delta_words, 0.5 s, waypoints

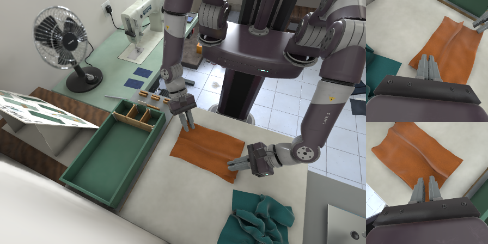R -1 611 373, 25 80 -54, -90 -1 -44, 15. L 147 612 210, -75 66 2, 2 0 100, 5. Base. Camera 657, -3 84 54, 100 4 0

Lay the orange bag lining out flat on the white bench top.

R right 5 down 27 away 14 tipnear 2 cw 20 tipright 1 close 15 L left 10 down 28 near 2 ccw 12 tipleft 1 close 5 B500500500
